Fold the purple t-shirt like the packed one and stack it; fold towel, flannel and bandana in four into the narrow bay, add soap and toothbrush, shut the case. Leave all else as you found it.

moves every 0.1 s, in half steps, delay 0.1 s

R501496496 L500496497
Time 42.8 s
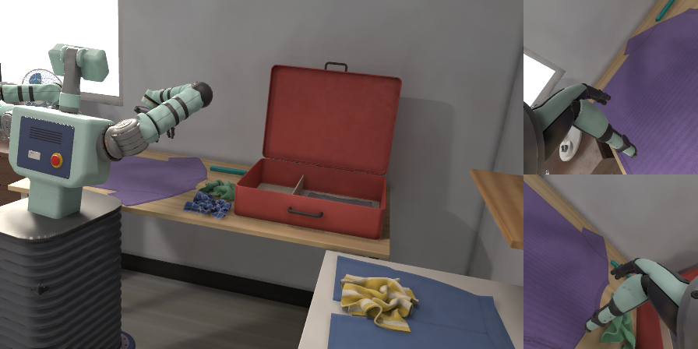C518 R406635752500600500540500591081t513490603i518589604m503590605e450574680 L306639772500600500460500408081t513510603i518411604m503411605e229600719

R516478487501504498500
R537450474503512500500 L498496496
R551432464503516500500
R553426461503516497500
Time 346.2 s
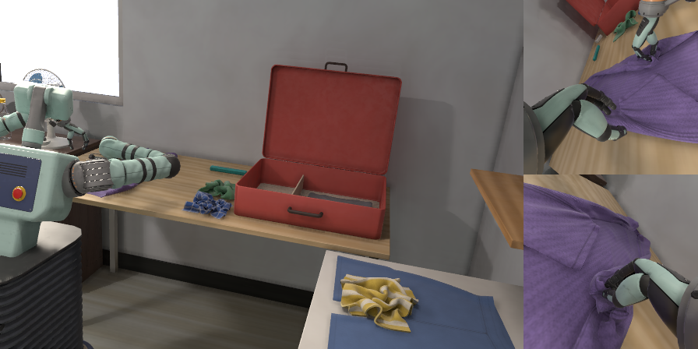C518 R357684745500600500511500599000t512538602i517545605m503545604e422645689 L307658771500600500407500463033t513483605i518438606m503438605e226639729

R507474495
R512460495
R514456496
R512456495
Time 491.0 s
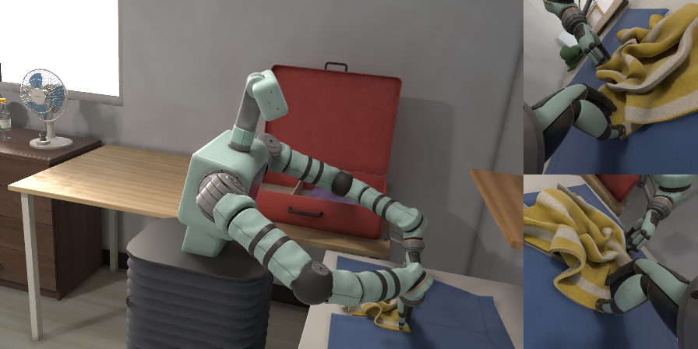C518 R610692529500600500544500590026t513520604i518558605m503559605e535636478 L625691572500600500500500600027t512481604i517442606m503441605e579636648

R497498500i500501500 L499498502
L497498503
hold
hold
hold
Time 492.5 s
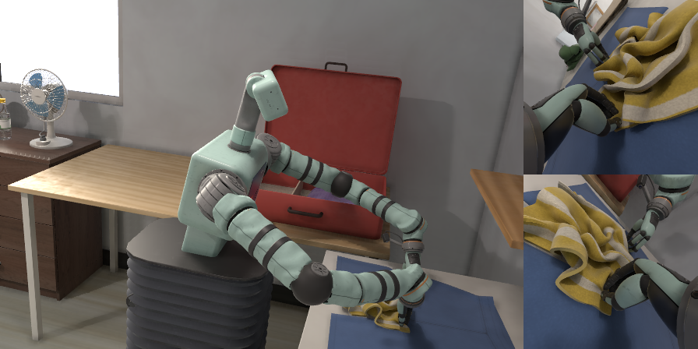C518 R609692529500600500544500590003t514534602i518547603m503552604e535637478 L625692572500600500500500600006t513468603i518451604m504448604e579637648

Rt499496502
Rt500496502i500503502 L497500500t500503501i500499501
R498502499 Lm500499501
Ri500502501 Lt500503501i500498501
Rm500499501 L499500502
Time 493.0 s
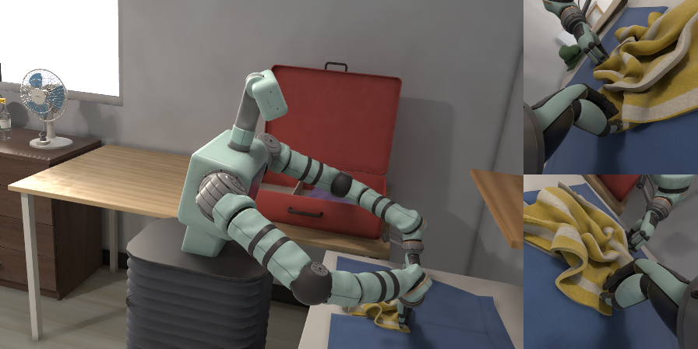C518 R609692529500600500544500590006t513531603i518548605m503552604e535637478 L625692572500600500500500600010t513472603i517451605m503448605e579637648

hold
R498500499
L499502502
R497502500
Rt499495501i500504501m500502500 Lt499503501i500496501
Rt499493501i500506501m500504500 Lt499504501i500495501m500497501
Ri500507501 Li500494501
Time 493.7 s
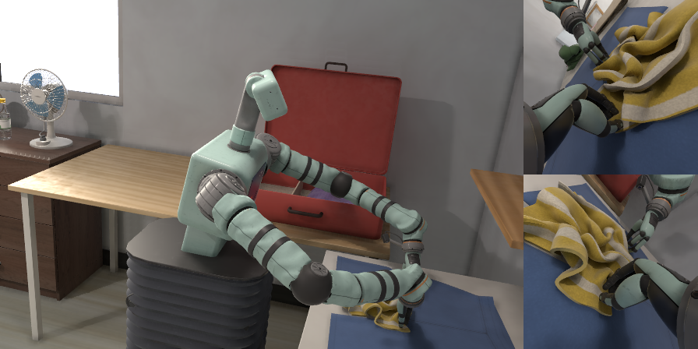C518 R609692529500600500544500590007t513530604i517549604m503551605e535637478 L625692572500600500500500600011t513472604i517450605m504448605e579637648

Rt500493501i500507501m500504501 L499500502t500505501
R500500500t500493501i501507501m500504501 Li501494501m500497501
Rt500493501i501507501 Lt500506501i501494501m500497501
Rt500492501m500503501 Li501494500m500496500
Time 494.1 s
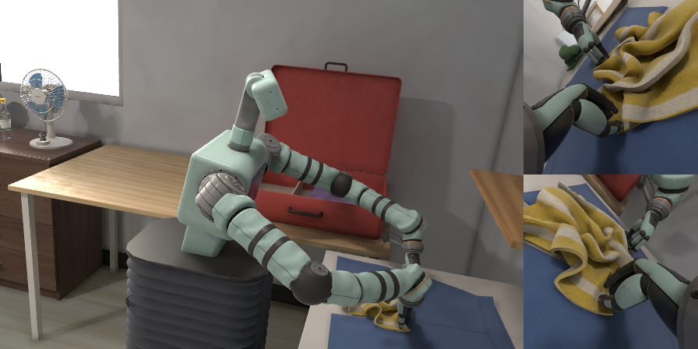C518 R610692529500600500544500590015t513527604i518553605m503554605e535637478 L625692572500600500500500600015t513474604i518447605m504446605e579637648

R497502500t500501500i500501500m501500500 Lt499503500i500497500m500499500
Rt500508498i500496499m500497499 Lt499502501
Rt501516496i499491498m500495499 L497500500t500496499i500502500
Rt502521492i499487496m500493497 Lt501487496i499507498m500503499
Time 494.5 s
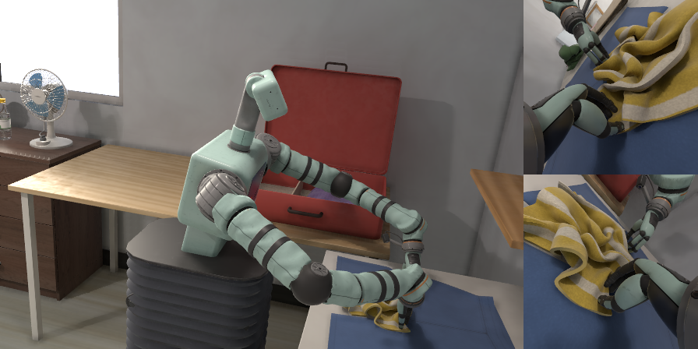C518 R609692529500600500544500590013t513528604i518553604m504554605e535637478 L625692572500600500500500600018t513476605i518446605m504446605e579637648

Rt502515494i499491497m500495498 Lt502480493i499512496m500506498
Rt501505499i500496499m500498500
Rt500497502i500500501m500501501 Lt501491497i500506498
R497500500t500495503i500501501 Lt501494498i500505499m500501500
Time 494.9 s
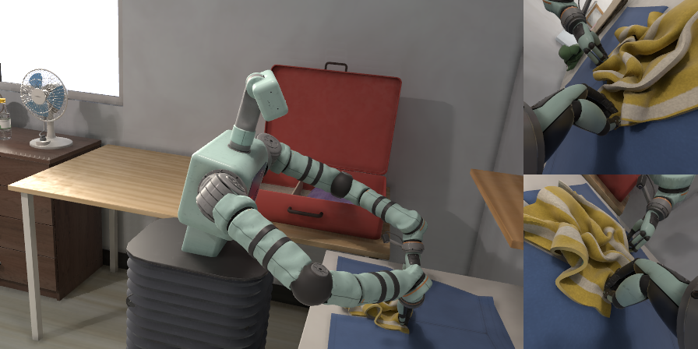C518 R609693529500600500544500590000t513539601i517547603m504549603e535637478 L625693572500600500500500600002t513465602i517451603m503450603e579637648

Rt500495502m500501501 Lt500496499i500503500
Rt500495502i500502501 L499500502t500499500i500502500m500500501
Lt500496499i500504499m500501500
Rt500494502i501503501m500502501
Rt500495502 Lt501489496i500508497m500503499
Rt500501500i501500500m500500501 Lt502484493i500511496m500505498
Rt501506498i500497499m500499500
Rt501508498i499496499m500498500
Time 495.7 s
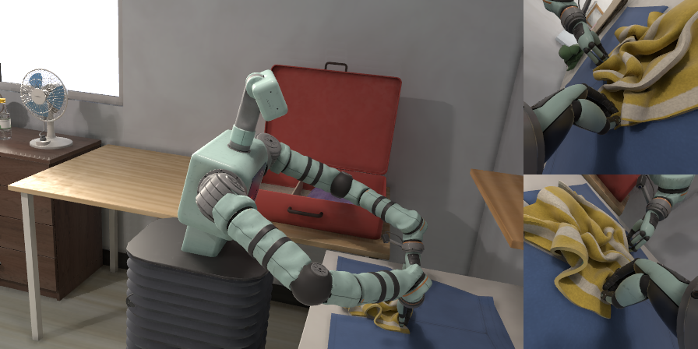C518 R609693529500600500544500590000t513535603i518547604m504549604e535637478 L625693572500600500500500600001t514465602i518451604m503452603e579637648

Rt502513494i499492497m500496498 Lt502481490i499515494m500506498
Rt502516492i499489495m500494497 Lt502479489i498516493
Rt503517490i499487494m500493497
Ri499486494 Li499516493m501506498
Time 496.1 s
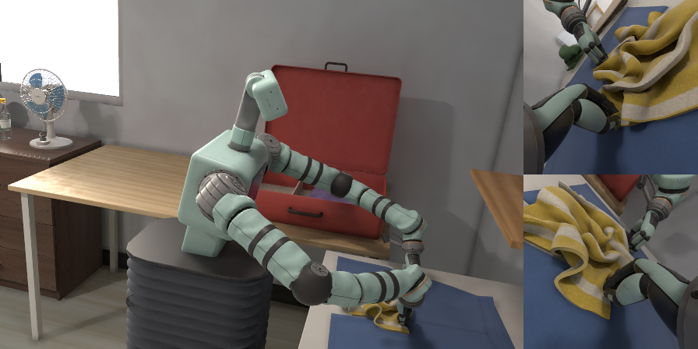C518 R609693529500600500544500590000t512542600i517546603m504546603e535637478 L625693572500600500500500600000t513464602i516451604m503454603e579637648

Lt504478489i503517493
Rt505516491
R500502500i503485493 Li499517493
R499498502t502491505i504502502m500502503 L499498502t503478488m500507497
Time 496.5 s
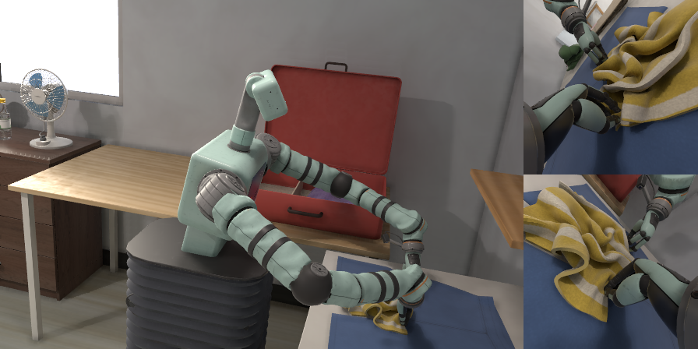C518 R609693529500600500544500590000t511542600i514546604m503545603e535637478 L625692572500600500500500600000t513464602i523455603m504453604e579637648

Rt502494505i504499502m500500503 Lt503477488i493512495
Rt502496504i503498501m500499502
R497500500t501501501i501495500m500496501 Li494513494
Rt501503500i500494499m500495500 Li498516492m501507497
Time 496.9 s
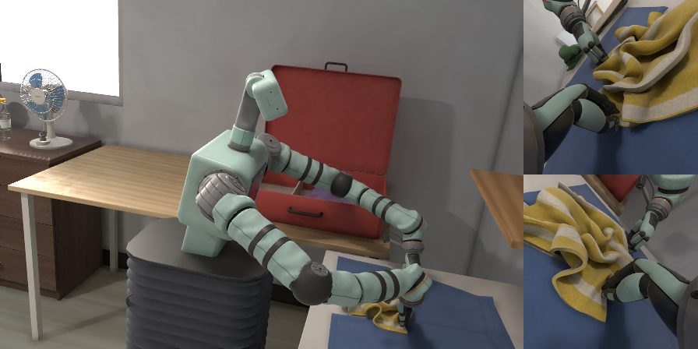C518 R609692529500600500545500590000t512538604i518545606m503544605e535637478 L625692572500600500500500600000t511463602i518454604m503454604e579637648

Rm500494500
Rt501505499m500498499
R497498500t501505499i500497499 Lm501508497
R497490500t501501499i500500499m500502499
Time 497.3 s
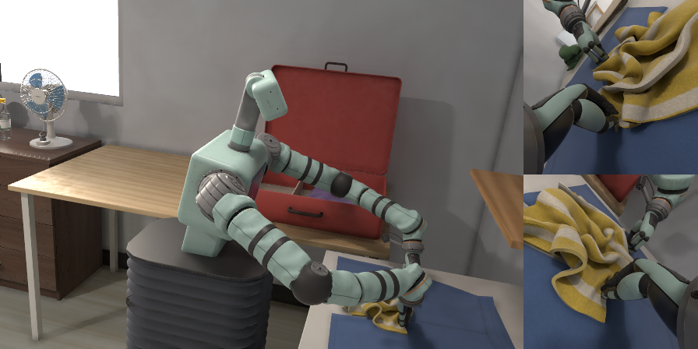C518 R609692530500600500544500590000t512537605i518544606m503542606e535637478 L625692572500600500500500600000t510463602i516454604m503453604e579637648

R499488502502500501500t501498499
R499490502t501491500i500506500m500507500 L497498500
Rt500491500m500507500
R499496502t500493500i500504500m501506500
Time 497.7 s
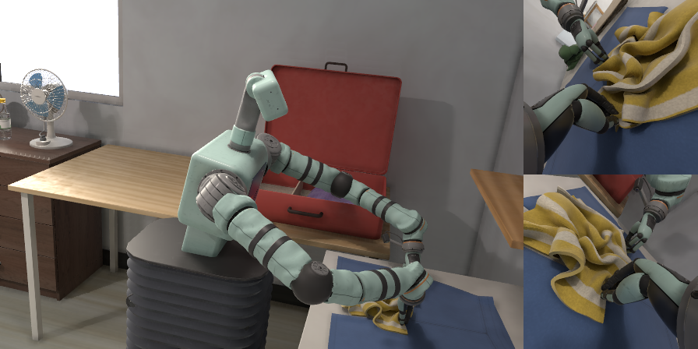C518 R609691530500600500545500590001t513533605i518547606m503546605e536636478 L625692572500600500500500600000t510463602i516454604m503453604e579637648

hold
hold
Rt500497500i500503500m500502500
Rm500502500
hold
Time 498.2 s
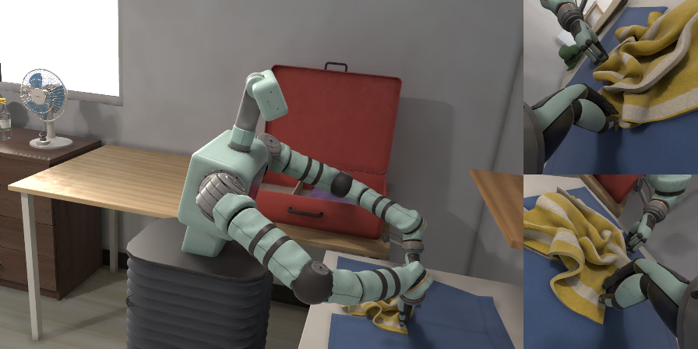C518 R609691530500600500544500590010t512528605i518550606m504551605e536636478 L625692572500600500500500600000t510463602i516454604m503453604e579637648

hold
Rt500497500i500503500m500503500
R497498503
hold
hold
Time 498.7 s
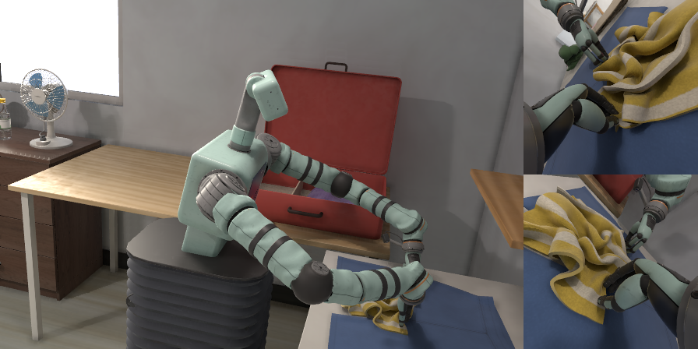C518 R609691530500600500544500590017t512524605i518554606m504554605e536636478 L625692572500600500500500600000t510463602i516454604m503453604e579637648

Rt501497500i500503500m500503500
hold
hold
hold
Rt500497500i500502500m500502500
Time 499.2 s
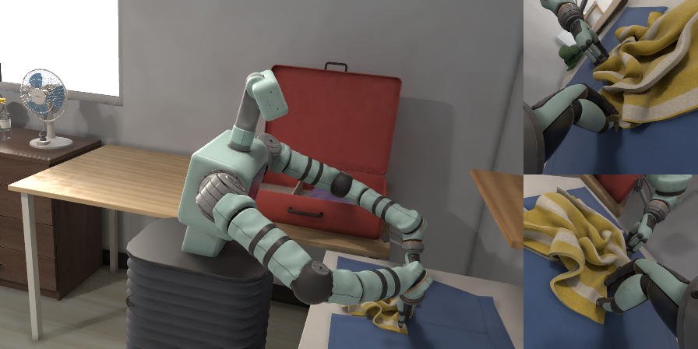C518 R609691530500600500544500590024t513521605i518558606m504558605e536636478 L625692572500600500500500600000t510463602i516454604m503453604e579637648

R499496502m500502500
Rt500498500
hold
Rt500497500i500503500m500503500
hold
R499498502t500498500
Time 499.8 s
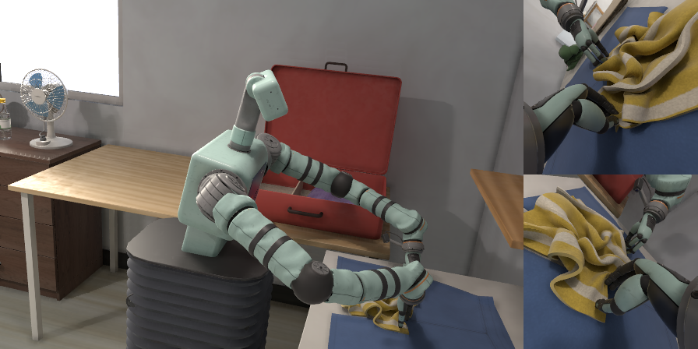C518 R609691530500600500544500590030t513518605i518561606m504561605e536636478 L625692572500600500500500600000t510463602i516454604m503454604e579637648

hold
R499500502
R497508500
R497510500
hold
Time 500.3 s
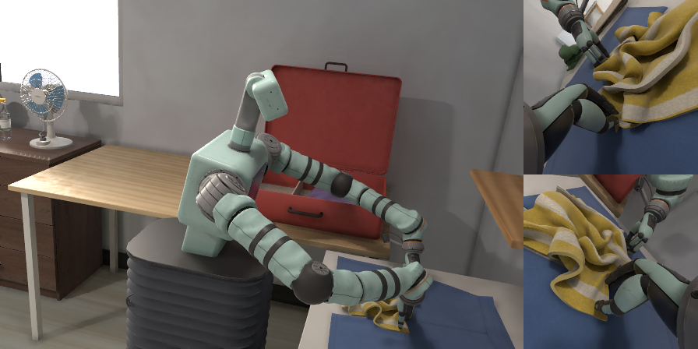C518 R609692530500600500544500590033t513517605i518562606m503562606e536637479 L625692572500600500500500600000t510463602i516454604m503454604e579637648

hold
Ri499501500
R498502499
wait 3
R499502502
Rt501499500
Ri500501500
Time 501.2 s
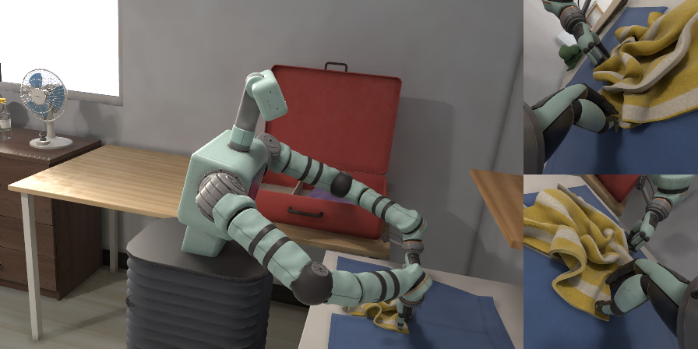C518 R610692530500600500544500590033t512516604i517562605m503562605e536637479 L625692572500600500500500600000t510463602i516454604m503454604e579637648

hold
hold
hold
R498502499
Ri500502500
hold
R497502500
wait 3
Rt501509499i500495500m500496499
Rt501518496i500490498m500493498
Rt502524493i500485496m500491497
Rt502523492i499484496m500491498
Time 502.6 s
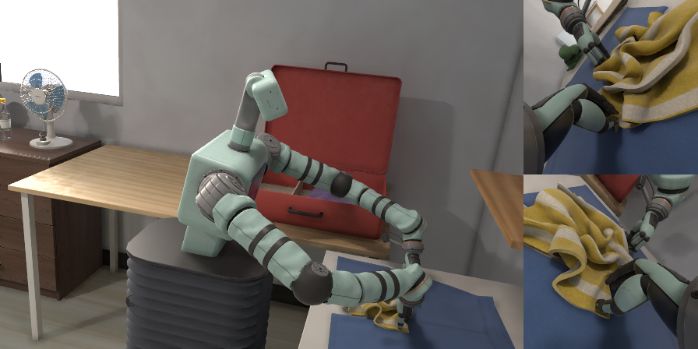C518 R610692530500600500544500590025t513522604i518559605m503559605e536637479 L625692572500600500500500600000t510463602i516454604m503454604e579637648

R498502499t501512496i499490498
Rt500502500i500496500m500497500
Rt500499501i500498500m500500501
R498502499t500497502i500499501
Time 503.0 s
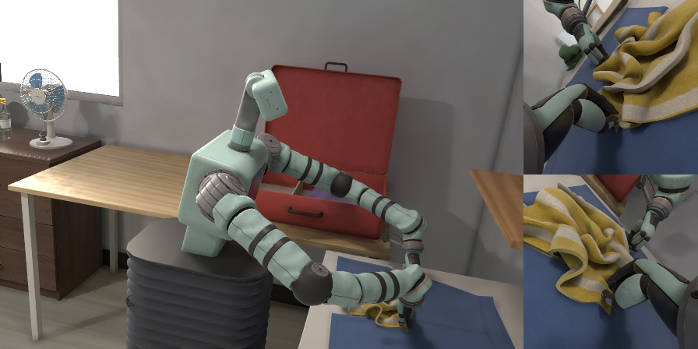C518 R610693530500600501544500590003t514535601i517550603m503551603e536637479 L625692572500600500500500600000t510463602i516454604m503454604e579637648

Rt500496502i500500501m500500501
Rt500496502i500501501m500500501
Rt499494502i500503501m500502501
Rt499491502i500505501m500504501
Rt499491502i500506501
Rt499490502i501507501
Rt500490502i501507502
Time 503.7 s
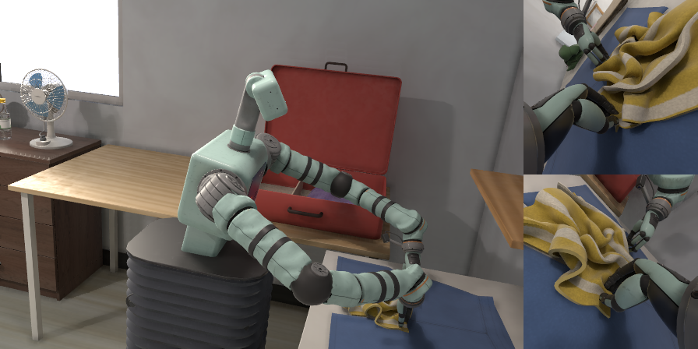C518 R610693530500600501544500590011t513529603i517551604m503555605e536637479 L625692572500600500500500600000t510463602i516454604m503454604e579637648

Rt500494502i501504502m500499500 Lt506477488
R497502500t500499501i500502501
Rt500506499i500499500m500497499
Rt501510497i500496498m500496498
Rt501515495i500492497m500494498
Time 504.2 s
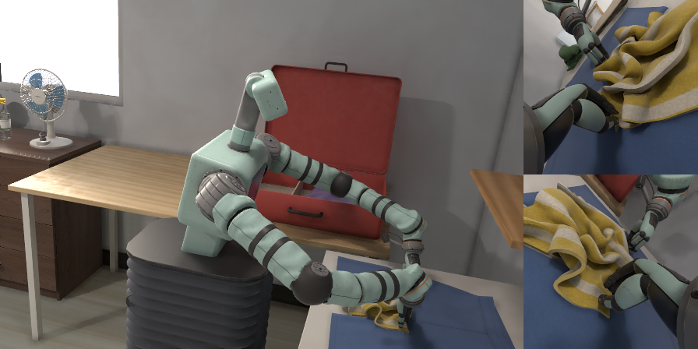C518 R610692530500600500545500590013t513528604i518552604m503554605e536637479 L625692572500600500500500600000t510463602i516454604m503454604e579637648

Rt502516493i499490496m500494498
Rt502518492i499488496m500494498
Rt503518491i499487495m500494498
Rt503519491i500486495
R498502499m501494498
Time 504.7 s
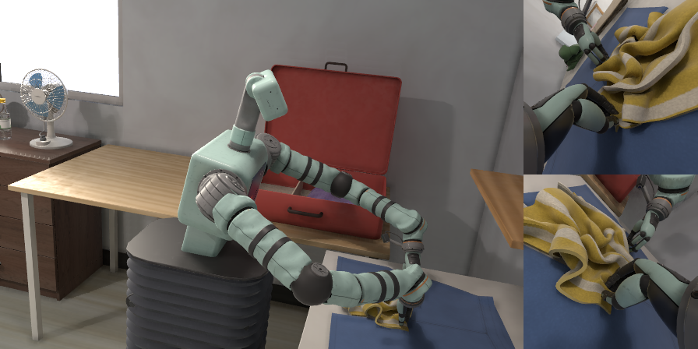C518 R609693530500600501544500590001t513536602i517550603m503549603e536637479 L625692572500600500500500600000t510463602i516454604m503454604e579637648

Rt503520490i499485494m501494498
R497504500
Rm500494497
R498502499i499484494
hold
